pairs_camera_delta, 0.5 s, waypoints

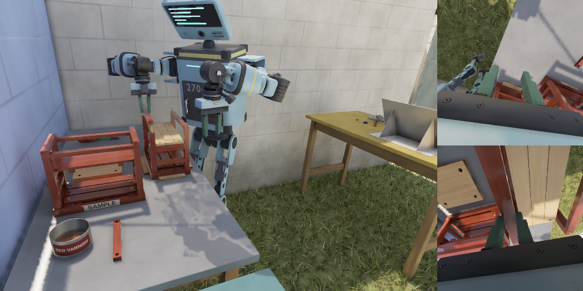R -338 -163 1182, 7 99 14, 93 -11 35, 21. L -26 -51 920, -3 93 37, -83 18 -52, 42. Base. Camera 1402, 4 -93 -37

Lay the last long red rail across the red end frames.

R: position x=+0 y=+4 z=+10 rotation rx=+0.0 ry=-0.5 rz=-0.2 grip=-21 | L: position x=+0 y=+0 z=+0 | base forward=+0 left=+0 turn_left=+0.0
